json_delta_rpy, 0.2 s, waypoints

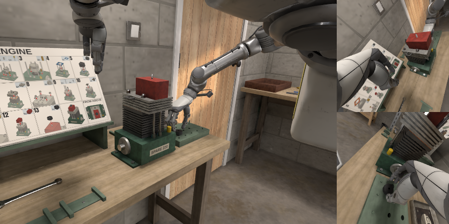R 630 -214 67, 0 0 -100, 22 98 0, 43, tips 14 21 134, 26 80 136, 7 81 135, -11 44 72. L 595 194 351, 0 -1 -100, -82 58 0, 11, tips 15 -31 134, 17 -70 136, 7 -47 80, -11 -44 71. Base. Camera 42 512 422, 64 -71 -29, -73 -68 6

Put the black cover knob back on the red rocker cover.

{"right": {"position": {"x": -1.3, "y": 0.3, "z": -16.8}, "rotation": {"roll": -0.1, "pitch": 0.0, "yaw": -0.4}, "grip": 0.42, "thumb": {"thumb_x": -0.2, "thumb_y": -0.3, "thumb_z": 0.0}, "index": {"index_x": 0.0, "index_y": 0.2, "index_z": 0.0}, "middle": {"middle_x": 0.0, "middle_y": 0.2, "middle_z": 0.1}, "ring": {"ring_x": 0.0, "ring_y": 0.0, "ring_z": 0.2}}, "left": {"position": {"x": -0.2, "y": 0.2, "z": 0.0}, "thumb": {"thumb_x": -0.5, "thumb_y": 0.1, "thumb_z": 0.0}, "index": {"index_x": -0.1, "index_y": 0.2, "index_z": 0.0}, "middle": {"middle_x": 0.0, "middle_y": -0.1, "middle_z": 0.2}, "ring": {"ring_x": 0.0, "ring_y": -0.4, "ring_z": 0.4}}, "base": {"forward": 0.0, "left": 0.1, "turn_left": 0.0}}
